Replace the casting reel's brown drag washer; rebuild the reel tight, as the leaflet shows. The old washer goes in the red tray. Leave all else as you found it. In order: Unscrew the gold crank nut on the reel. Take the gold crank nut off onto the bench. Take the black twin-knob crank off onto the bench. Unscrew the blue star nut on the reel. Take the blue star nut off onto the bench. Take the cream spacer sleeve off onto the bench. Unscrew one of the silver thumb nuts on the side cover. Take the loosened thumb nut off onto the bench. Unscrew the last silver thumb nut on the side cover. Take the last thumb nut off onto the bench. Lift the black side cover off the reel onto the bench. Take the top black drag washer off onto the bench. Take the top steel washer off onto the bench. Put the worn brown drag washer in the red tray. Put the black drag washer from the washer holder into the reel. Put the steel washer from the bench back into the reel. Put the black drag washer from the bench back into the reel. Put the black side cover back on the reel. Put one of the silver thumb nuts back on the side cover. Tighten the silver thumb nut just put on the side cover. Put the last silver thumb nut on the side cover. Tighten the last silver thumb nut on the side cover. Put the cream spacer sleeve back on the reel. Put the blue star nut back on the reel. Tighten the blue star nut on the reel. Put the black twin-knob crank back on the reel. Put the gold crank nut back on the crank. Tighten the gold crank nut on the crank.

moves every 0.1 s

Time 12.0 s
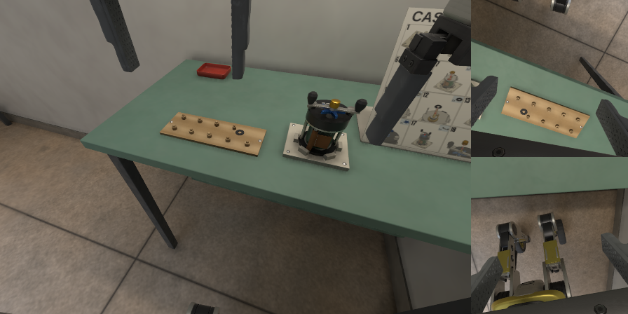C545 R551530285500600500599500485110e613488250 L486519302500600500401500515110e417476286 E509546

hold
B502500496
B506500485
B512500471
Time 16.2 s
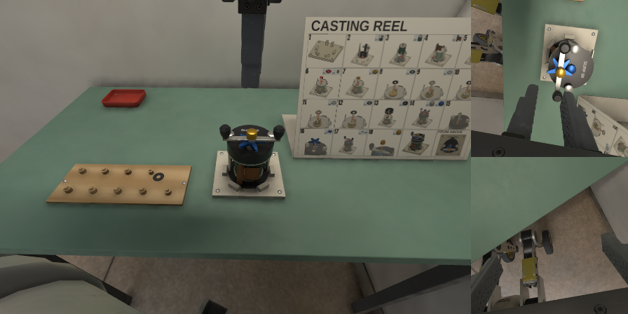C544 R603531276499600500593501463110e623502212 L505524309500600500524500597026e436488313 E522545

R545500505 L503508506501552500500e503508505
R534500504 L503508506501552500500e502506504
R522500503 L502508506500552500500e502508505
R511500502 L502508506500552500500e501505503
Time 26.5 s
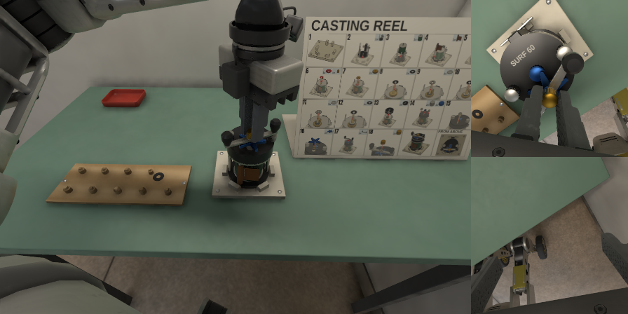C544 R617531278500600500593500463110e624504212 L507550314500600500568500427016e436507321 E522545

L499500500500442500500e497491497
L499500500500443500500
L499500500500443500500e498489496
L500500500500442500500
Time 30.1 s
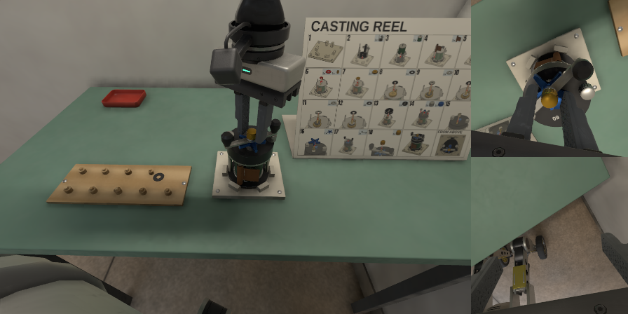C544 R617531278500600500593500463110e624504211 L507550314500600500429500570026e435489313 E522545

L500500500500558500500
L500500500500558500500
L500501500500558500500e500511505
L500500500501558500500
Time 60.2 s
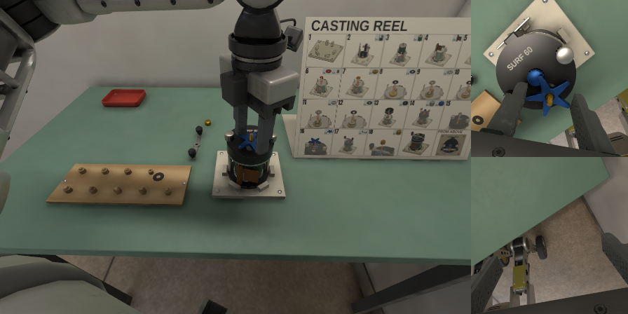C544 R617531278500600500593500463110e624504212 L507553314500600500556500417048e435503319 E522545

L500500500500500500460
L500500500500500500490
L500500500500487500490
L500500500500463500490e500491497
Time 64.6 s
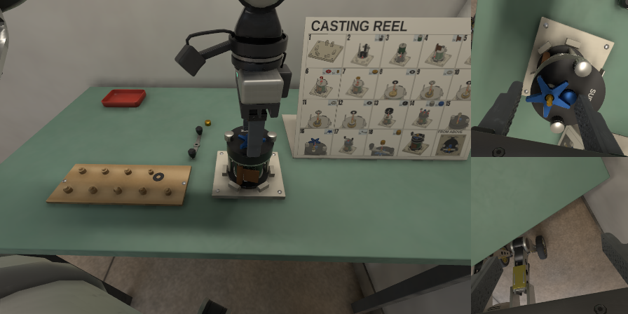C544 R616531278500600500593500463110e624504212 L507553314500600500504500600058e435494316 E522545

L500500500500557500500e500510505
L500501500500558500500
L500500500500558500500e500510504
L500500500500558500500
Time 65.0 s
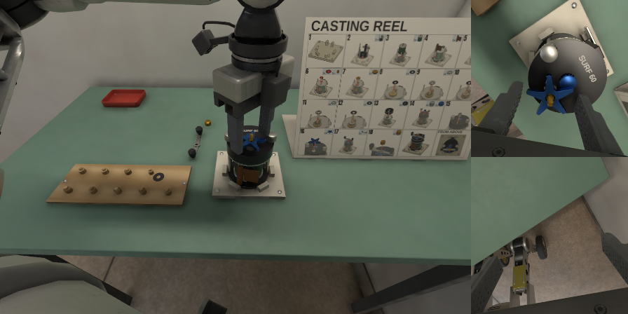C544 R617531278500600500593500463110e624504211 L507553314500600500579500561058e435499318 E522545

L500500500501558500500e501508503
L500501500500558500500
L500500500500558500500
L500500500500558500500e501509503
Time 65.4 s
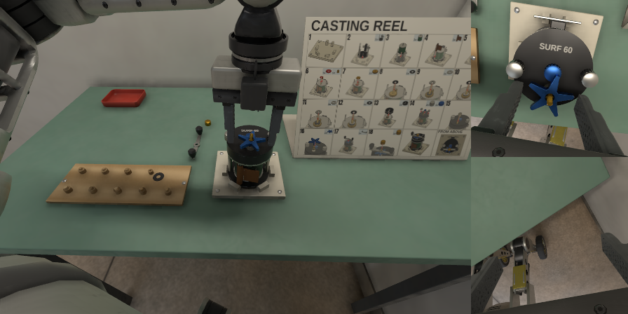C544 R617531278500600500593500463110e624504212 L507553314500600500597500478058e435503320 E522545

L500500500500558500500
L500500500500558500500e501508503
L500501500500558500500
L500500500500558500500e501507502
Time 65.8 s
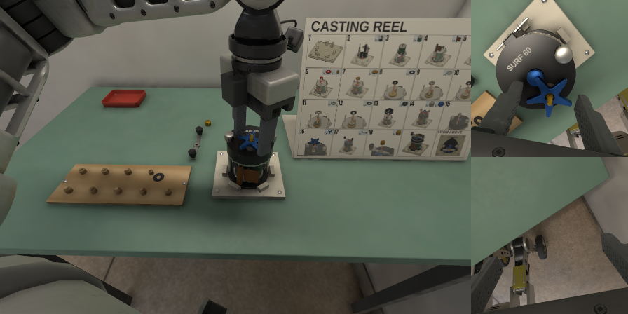C544 R616531278500600500593500463110e624504212 L507553313500600500545500411058e436507321 E522545

L500500500500545500500
L500500500500522500500
hold
hold
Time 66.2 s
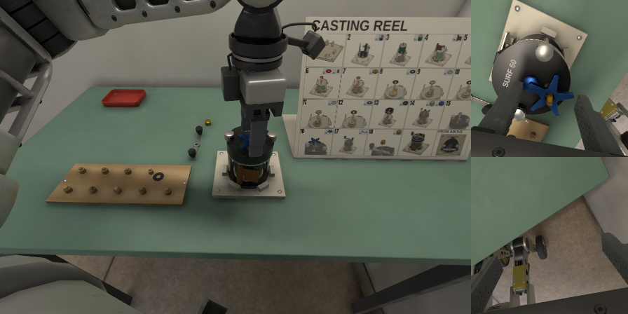C544 R617531278500600500593500463110e624504212 L507553314500600500516500401058e436509321 E522545

L500500500500503500500
L500500500500506500460
L500500500500504500460
L500500500500501500460
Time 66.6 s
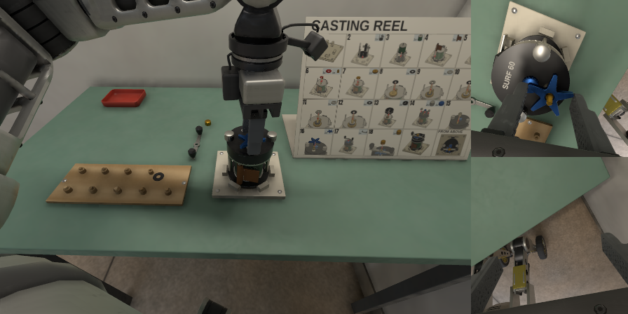C544 R617531278500600500593500463110e624504212 L507553314500600500511500401048e436509321 E522545

L500500500500500500490
L500500500500496500490
L500500500500476500490
L500500500500454500500e499492498
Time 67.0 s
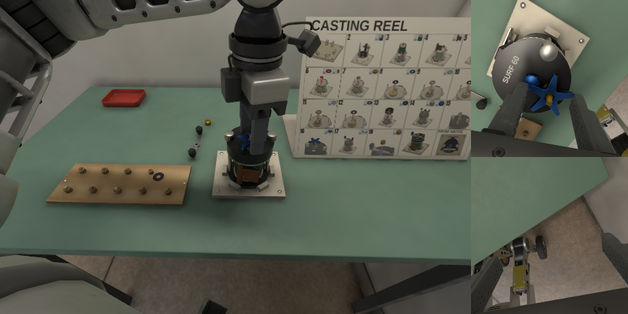C544 R616531278500600500593500463110e624504212 L507553313500600500535500406047e436509321 E522545

L500500501500444500500
L500500501500442500500e499490497
L500500501500442500500
L500500501500442500500
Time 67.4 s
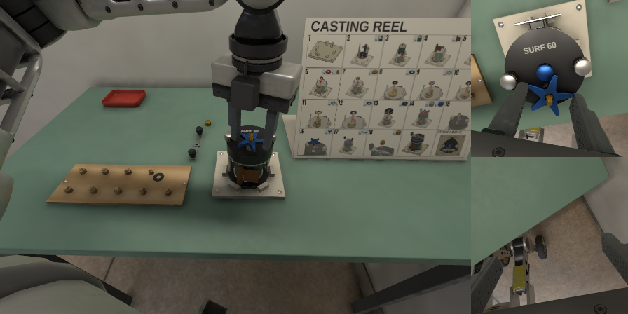C544 R617531278500600500593500463110e624504212 L507553314500600500594500466047e435505320 E522545

L500500501500442500500e499489496
L499500500500442500500
L499500500500442500500
L499500500500442501500e500489496
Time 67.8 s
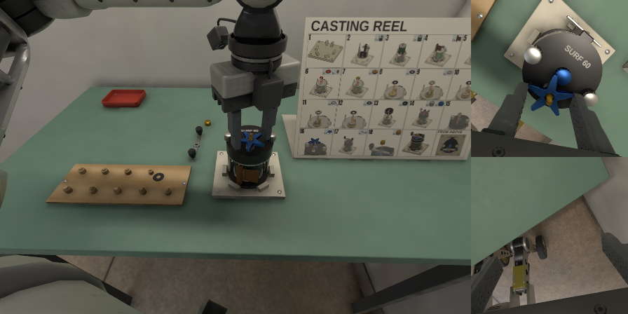C544 R617531278500600500593500463110e624504211 L507553314501600500586499551047e435501319 E522545

L500500500500442501500
L499500500500441501500e501488495
L499500500500442500500
L499500500500442500500e500488494
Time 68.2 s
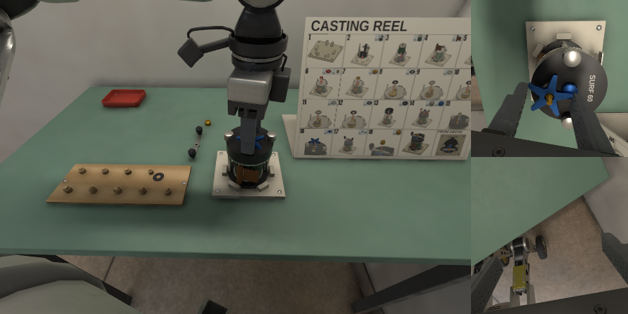C544 R617531278500600500593500463110e624504212 L507553314500600500516500599047e435496317 E522545

L499500500500442500500
L500500500500442500500e501487494
L500500500500442500500
L500500499500442500500e502487493
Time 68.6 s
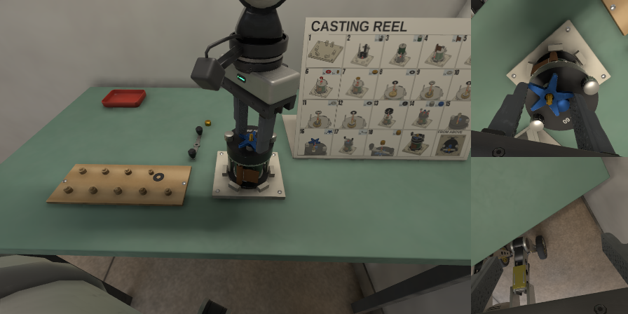C544 R616531278500600500593500463110e624504212 L507553314500600500434500575047e435491314 E522545

L499500499500442500500
L500500499499442500500e502486491
L500500499499442500500
L500500499500442500500
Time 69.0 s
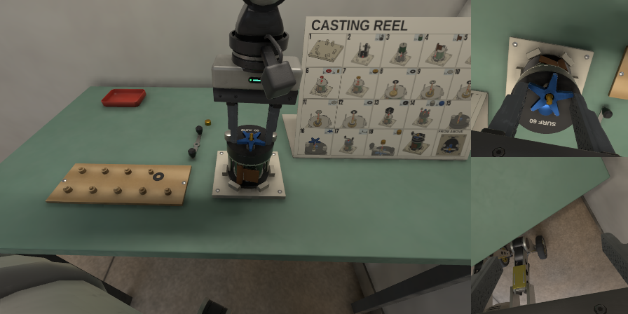C544 R617531278500600500593500463110e624504212 L507552314500600500400500508047e436484310 E522545

L500500500500442500500e503484490
L500500500500442500500
L500500499500442500500
L500500500500446500511e506485487
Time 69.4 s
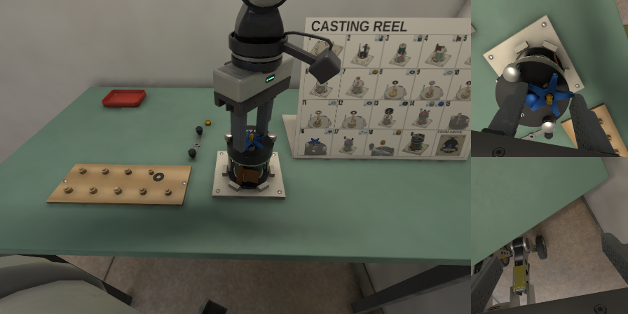C544 R617531278500600500593500463110e624504211 L507553314500600500438500422047e438478306 E522545

L500500500500467500500
L501500500500488500500
L500500500
L500500500500504500500
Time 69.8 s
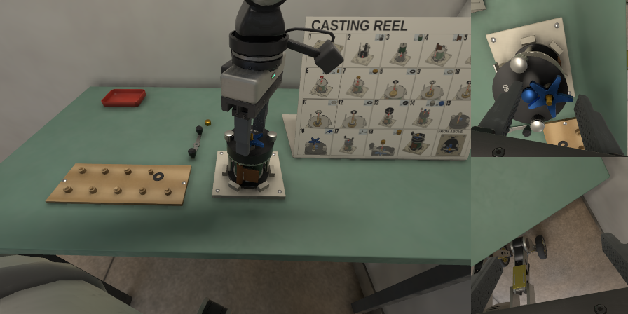C544 R617531278500600500593500463110e624504212 L507552314500600500454500411058e439475303 E522545

L500500500500525500500
L500500500500547500500
L500500501500556500500e494514511
L500500501500558500500
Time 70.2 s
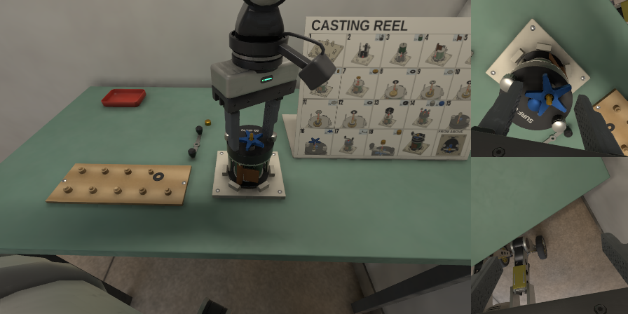C544 R617531278500600500593500463110e624504212 L507552314500600500408500460058e437480307 E522545

L500500500500558500500
L500500500500558500500e496513509
L500500500500558500500
L500500500500558500500e498512508
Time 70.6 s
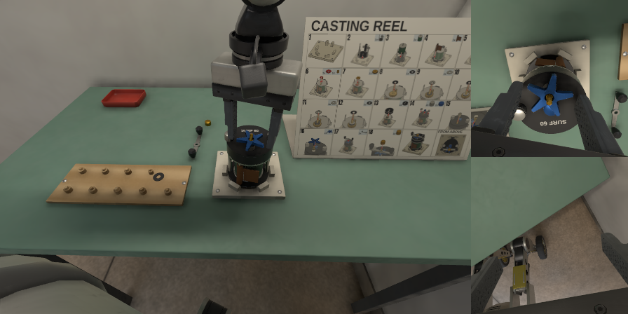C544 R617531278500600500593500463110e624504212 L507553314500600500411500545058e436487312 E522545

L500501500500558500500
L500500500500558500500
L500500500500558500500e499512506
L500500500500557500500
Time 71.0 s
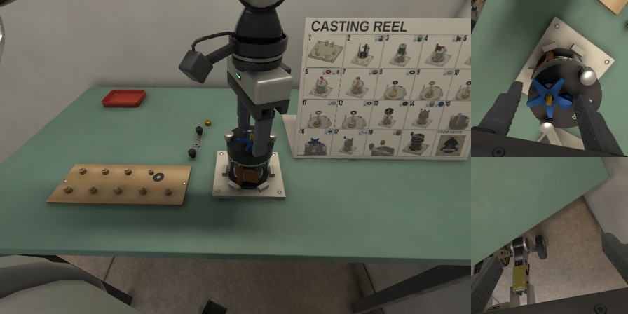C544 R617531278500600500593500463110e624504211 L507553314500600500478500597058e435493315 E522545

L500500500500558500500e500511505
L500501500500558500500
L500500500500558500500e500510504
L500500500500558500500
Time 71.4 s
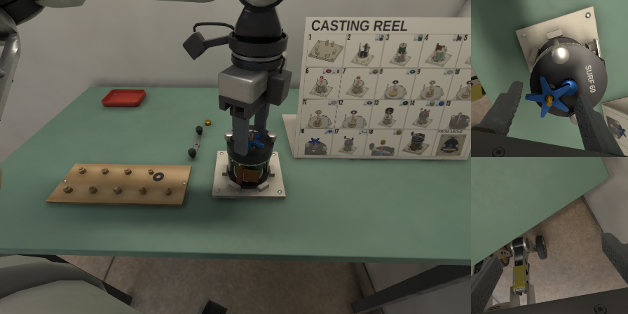C544 R617531278500600500593500463110e624504212 L507552314500600500561500579058e435497317 E522545

L500500500500558500500e501509504
L500501500500558500500
L500500500500558500500
L500500500501558500500e501508503
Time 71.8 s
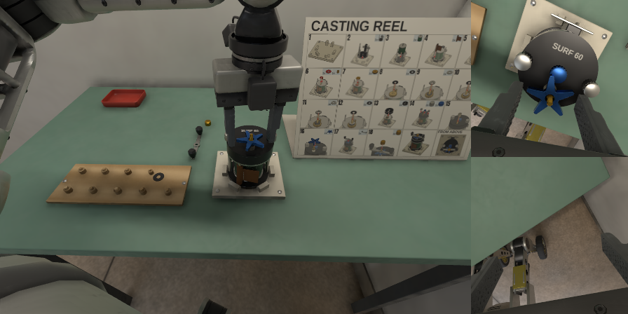C544 R617531278500600500593500463110e624504211 L507553314500600500600500504058e435503319 E522545

L500500500501558500500
L500500499500558500500
L500501500500558500500e501508502
L500501501500557500500
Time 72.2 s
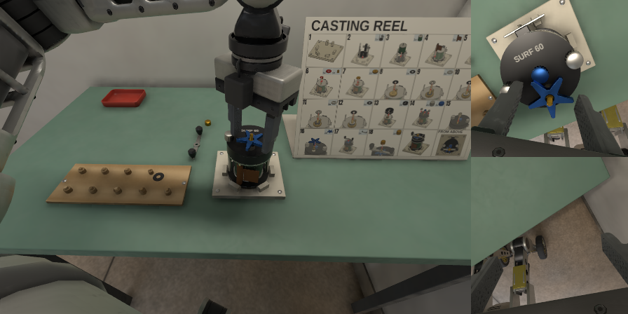C544 R617531278500600500593500463110e624504211 L507553314500600501567500426058e436506320 E522545

L500500500500558500500
L500500500500554500500e501506502
L500500500500534500500
hold
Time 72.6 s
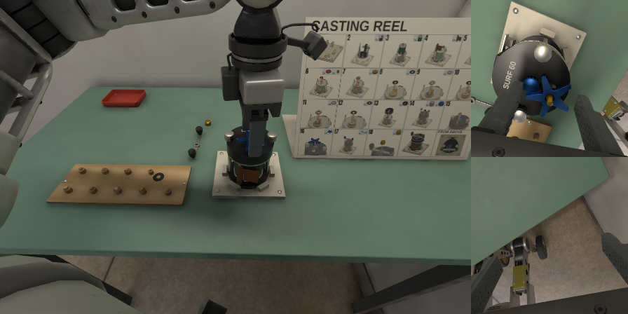C544 R616531278500600500593500463110e624504212 L507553314500600500511500401058e436509321 E522545

hold
hold
L500500500500484500500
L500500500500469500500
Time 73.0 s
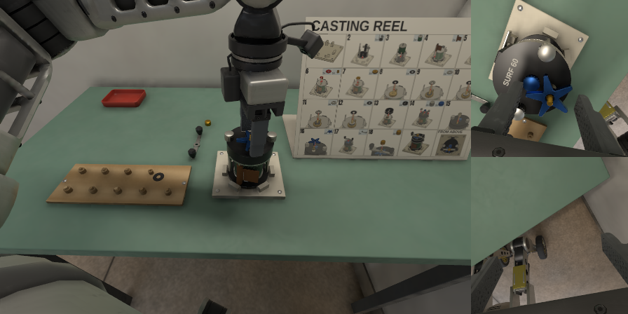C544 R617531278500600500593500463110e624504212 L507553314500600500526500404058e436509321 E522545

L500500499500467500500
L500500499500471500460
L500500500500483500460
L500500500500494500460
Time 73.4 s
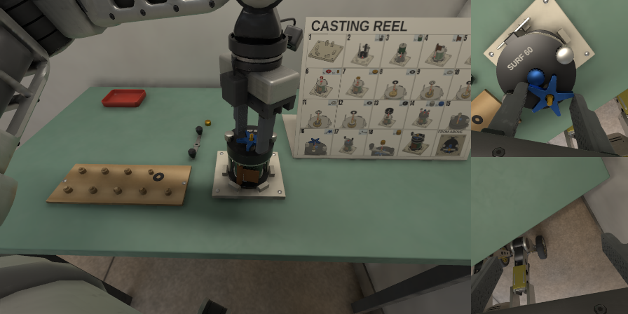C544 R617531278500600500593500463110e624504211 L507553314500600500557500418048e436508321 E522545

L500500500500499500490
L500500500500496500490e500496499
L500500500500477500490e499493498
L500500500500455500500
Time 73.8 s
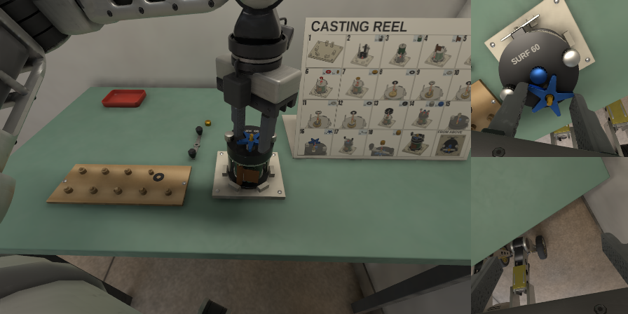C544 R617531278500600500593500463110e624504212 L507553314501600500576500435048e435507321 E522545

L500500500500445500500
L500500500500443500500e500489496
L500500500500442500500
L500500500500442500500
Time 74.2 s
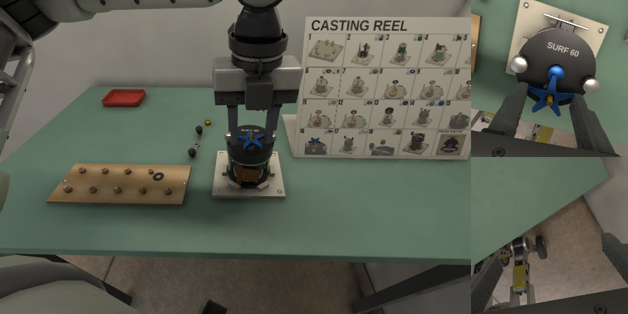C544 R617531278500600500593500463110e624504212 L507553314500600501599500516048e435502319 E522545

L500500500500443500500e500489496
L499500500500443500500
L499500500499442500500
L499500500499442500500e500489495
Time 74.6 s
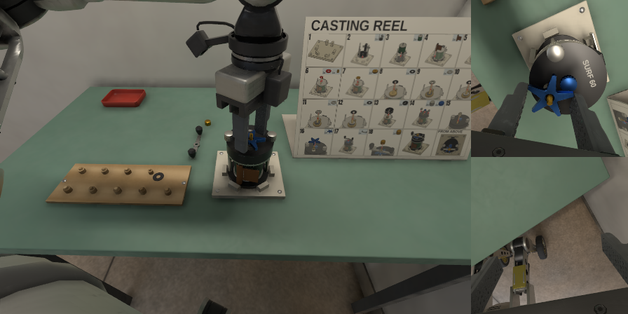C544 R616531278500600500593500463110e624504212 L507553314500600500552500585048e435499318 E522545

L499500500500442500500
L499500500500443500500
L500500500500443500500e502488495
L500500500499442501500
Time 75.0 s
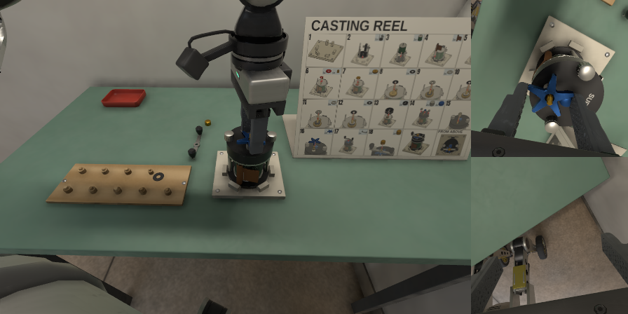C544 R616531278500600500593500463110e624504212 L507553314500600500468500595048e435494315 E522545

L499500500499442500500e501486493
L499500500500443500500
L500500500500443500500
L500500500500442500500e502487492
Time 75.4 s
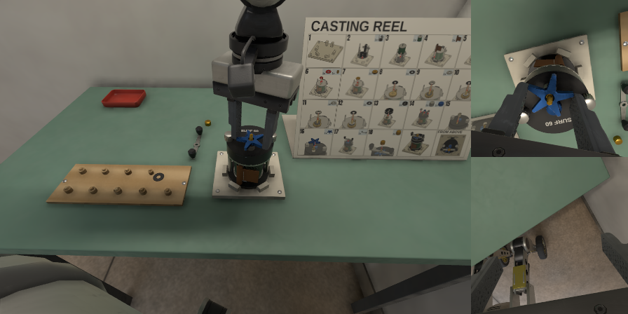C544 R617531278500600500593500463110e624504211 L507553314500600500407500537047e436488313 E522545

L499500499500442500500
L499500499500443500500e502485490
L500500500500443500500
L500500500500443500500e505484489
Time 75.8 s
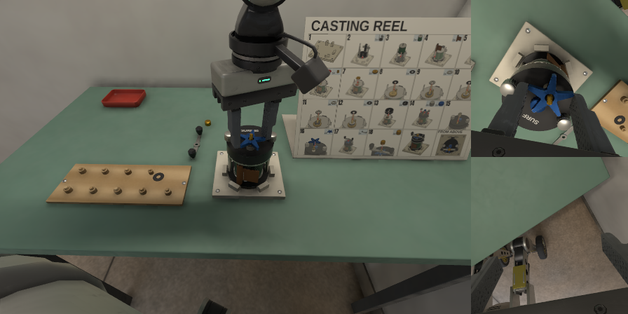C544 R617531278500600500593500463110e624504212 L507553314500600500412500453047e437482308 E522545

L500500500500443500500
L500500499500446500511
L500500500500466500500e503490491
L500500500
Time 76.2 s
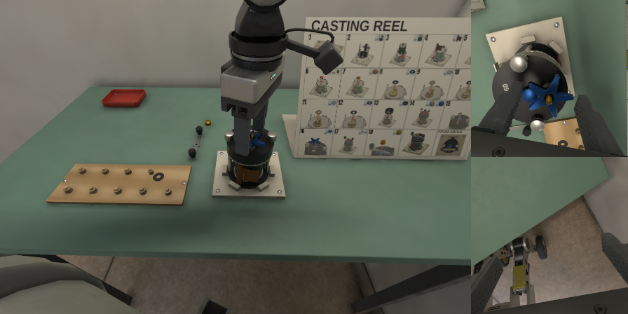C544 R617531278500600500593500463110e624504212 L507552314500600500456500410058e439476304 E522545

hold
L500500500500504500500
L500500500500524500500
L500500500500546500500
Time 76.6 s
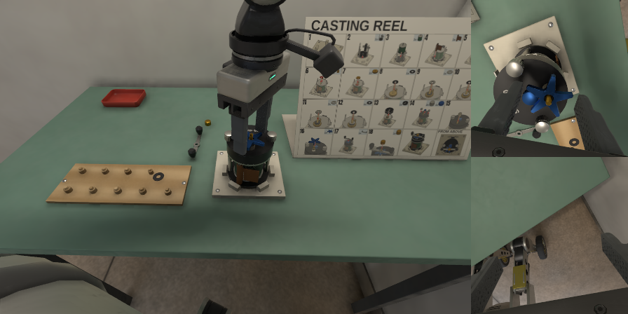C544 R617531278500600500593500463110e624504212 L507552313500600500435500424058e438477305 E522545

L500500500500556500500e494515512
L500500500500558500500
L500500500500558500500e496514510
L500501501500558500500
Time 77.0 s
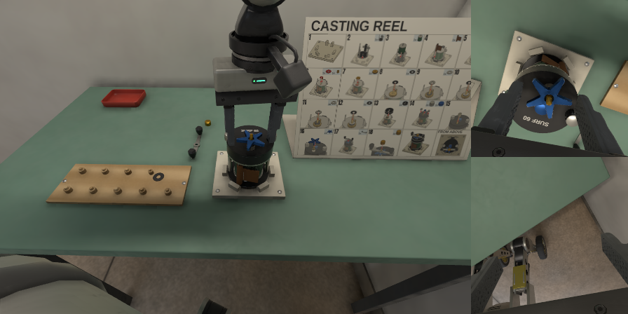C544 R617531278500600500593500463110e624504212 L507553314500600500400500501058e436484310 E522545

L500500500500558500500e497513508
L500500500500558500500
L500500500500558500500e498512507
L500500500500558500500
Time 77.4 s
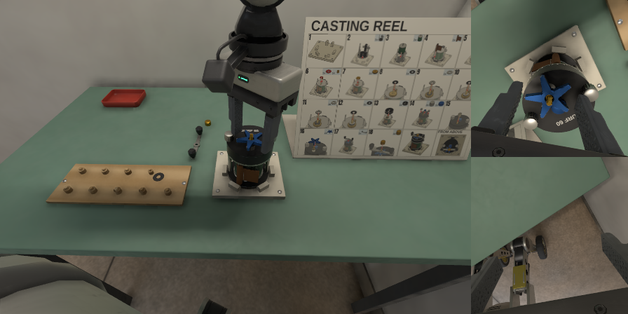C544 R617531278500600500593500463110e624504211 L507553314500600500437500577058e435490314 E522545

L500500500500558500500
L500501500500558500500e500511505
L500500500500558500500
L500499500500558500500
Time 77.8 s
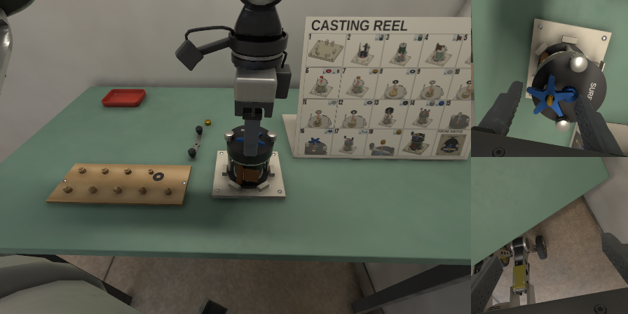C544 R617531278500600500593500463110e624504212 L507552314500600500519500598058e435495316 E522545

L500500500500558500500e501510505
L500501500500558500500
L500500500501558500500e501509504
L500500500501558500500
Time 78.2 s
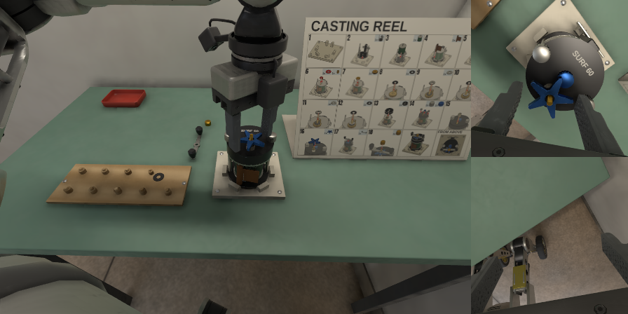C544 R616531278500600500593500463110e624504211 L507553314500600500588500548058e435500318 E522545

L500500500500558500500e501509503
L500501500500557500500
L500500500500557500500
L500500500500558500500e501508503
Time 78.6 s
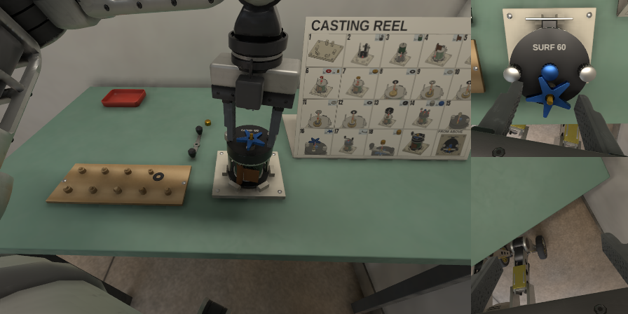C544 R617531278500600500593500463110e624504212 L507552314500600500593500463058e435505320 E522545

L500500500500558500500
L500500500500558500500
L500500500500558500500e502507502
L500500500501554500500
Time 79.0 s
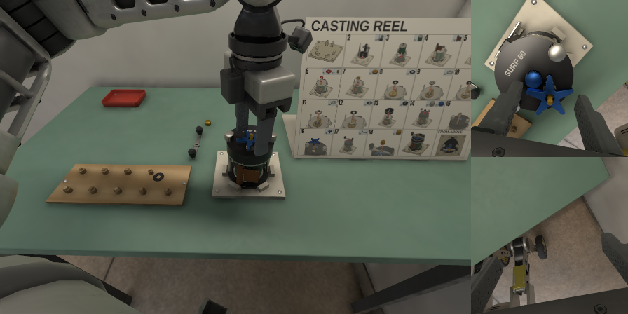C544 R617531278500600500593500463110e624504211 L507553314500600500532500405058e436508321 E522545

L500500500501534500500
L500500500500512500500
L500500500
hold
L500500500500500500500
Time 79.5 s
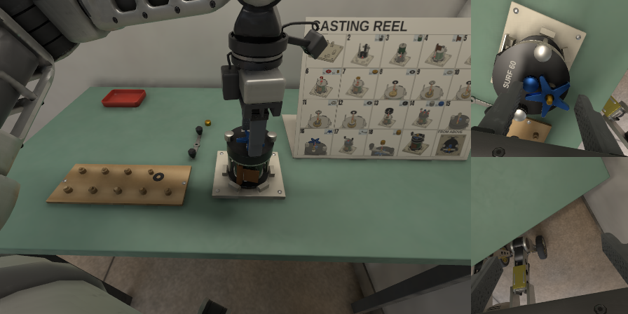C544 R617531278500600500593500463110e624504212 L507553314500600500512500401058e436510321 E522545

L500500500500504500500
L500500500500507500460
L500500500500505500460
L500500500500502500460
